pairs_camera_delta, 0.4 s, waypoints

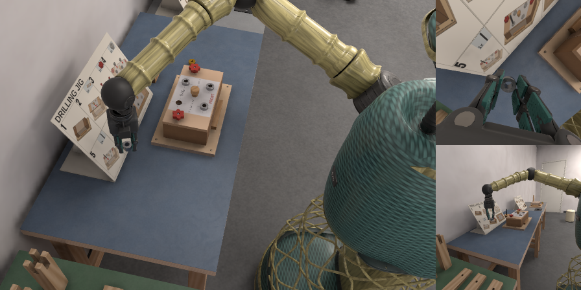R -280 -7 1193, -10 54 84, 97 -15 22, 27. Base. Camera 1115, 7 -61 -79

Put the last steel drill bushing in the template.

position x=+81 y=-108 z=+63 rotation rx=+0.6 ry=-3.5 rz=-6.0 grip=-26
